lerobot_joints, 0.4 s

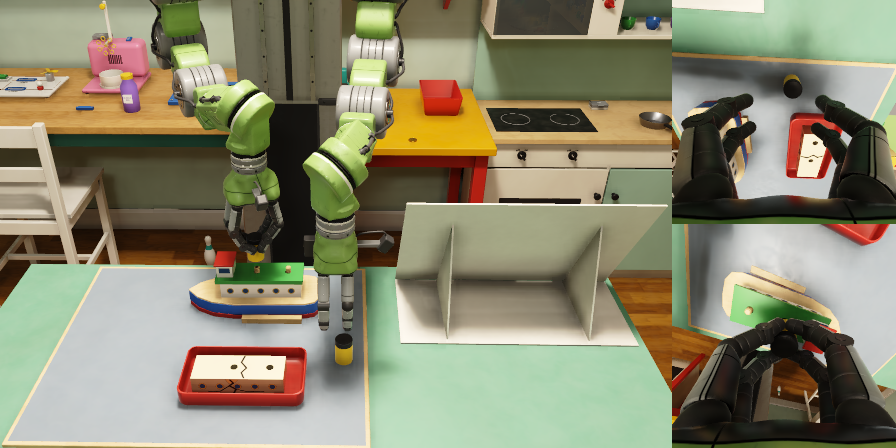R joints -25 -21 82 49 125 141 -141, 448 -25 930, 1 -1 -100, 37 -93 1, 0, tips 20 -6 145, 18 9 145, -18 7 144, -18 -6 145. L joints -8 13 50 40 133 130 -37, 583 123 894, -1 0 -100, 100 2 -1, 68, tips 19 42 146, 18 -42 146, -18 -42 146, -18 42 146. Torso joints 736. Base. Camera 1451 144 1585, -85 -2 -52, -2 100 0
{"right_j1.pos": -25.5, "right_j2.pos": -21.1, "right_j3.pos": 81.7, "right_j4.pos": 48.9, "right_j5.pos": 125.1, "right_j6.pos": 140.7, "right_j7.pos": -141.0, "right_grip.pos": 0, "right_thumb_x.pos": 19.7, "right_thumb_y.pos": -5.6, "right_thumb_z.pos": 144.9, "right_index_x.pos": 18.4, "right_index_y.pos": 9.3, "right_index_z.pos": 145.0, "right_middle_x.pos": -18.4, "right_middle_y.pos": 7.0, "right_middle_z.pos": 144.2, "right_ring_x.pos": -18.4, "right_ring_y.pos": -5.8, "right_ring_z.pos": 144.9, "left_j1.pos": -8.4, "left_j2.pos": 12.9, "left_j3.pos": 50.0, "left_j4.pos": 40.0, "left_j5.pos": 133.4, "left_j6.pos": 129.8, "left_j7.pos": -37.2, "left_grip.pos": 54, "left_thumb_x.pos": 18.9, "left_thumb_y.pos": 42.1, "left_thumb_z.pos": 146.4, "left_index_x.pos": 18.4, "left_index_y.pos": -42.2, "left_index_z.pos": 146.3, "left_middle_x.pos": -18.4, "left_middle_y.pos": -42.3, "left_middle_z.pos": 146.2, "left_ring_x.pos": -18.4, "left_ring_y.pos": 42.2, "left_ring_z.pos": 146.5, "t1.pos": 736.0, "forward.pos": 0.0, "left.pos": 0.0, "turn_left.pos": 0.0}

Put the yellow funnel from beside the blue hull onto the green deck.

{"right_j1.pos": -25.4, "right_j2.pos": -21.1, "right_j3.pos": 79.9, "right_j4.pos": 49.8, "right_j5.pos": 126.7, "right_j6.pos": 139.2, "right_j7.pos": -140.1, "right_grip.pos": 0, "right_thumb_x.pos": 18.1, "right_thumb_y.pos": 5.5, "right_thumb_z.pos": 139.3, "right_index_x.pos": 18.4, "right_index_y.pos": -8.5, "right_index_z.pos": 136.8, "right_middle_x.pos": -18.4, "right_middle_y.pos": -8.7, "right_middle_z.pos": 136.2, "right_ring_x.pos": -18.4, "right_ring_y.pos": 12.2, "right_ring_z.pos": 135.4, "left_j1.pos": -6.7, "left_j2.pos": 16.5, "left_j3.pos": 42.3, "left_j4.pos": 39.7, "left_j5.pos": 138.3, "left_j6.pos": 121.4, "left_j7.pos": -33.8, "left_grip.pos": 54, "left_thumb_x.pos": 18.9, "left_thumb_y.pos": 41.6, "left_thumb_z.pos": 146.5, "left_index_x.pos": 18.4, "left_index_y.pos": -42.1, "left_index_z.pos": 146.4, "left_middle_x.pos": -18.4, "left_middle_y.pos": -42.2, "left_middle_z.pos": 146.2, "left_ring_x.pos": -18.4, "left_ring_y.pos": 42.5, "left_ring_z.pos": 146.5, "t1.pos": 736.1, "forward.pos": -0.1, "left.pos": 0.0, "turn_left.pos": 0.0}
